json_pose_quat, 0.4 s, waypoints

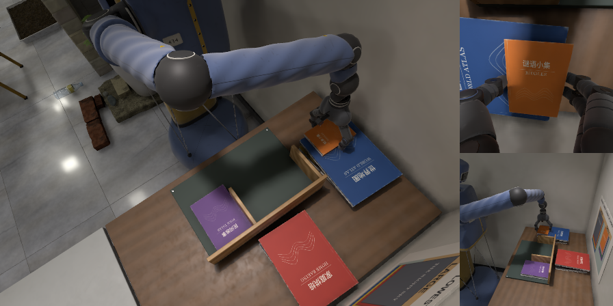R 717 239 67, 8 0 -100, -100 1 -8, 104, tips 0 -66 177, 15 61 178, -15 61 178. Base. Camera 996 -257 992, -41 16 -90, 54 83 -10
{"arm": {"position": [0.717, 0.239, 0.067], "rotation": [0.027, -0.703, 0.710, -0.026], "gripper": 0.104, "thumb": [0.000, -0.066, 0.177], "index": [0.015, 0.061, 0.178], "middle": [-0.015, 0.061, 0.178]}, "base": [0.000, 0.000, 0.000]}

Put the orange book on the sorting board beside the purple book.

{"arm": {"position": [0.718, 0.239, 0.067], "gripper": 0.087, "thumb": [0.000, -0.036, 0.175], "index": [0.015, 0.038, 0.177], "middle": [-0.015, 0.037, 0.177]}}
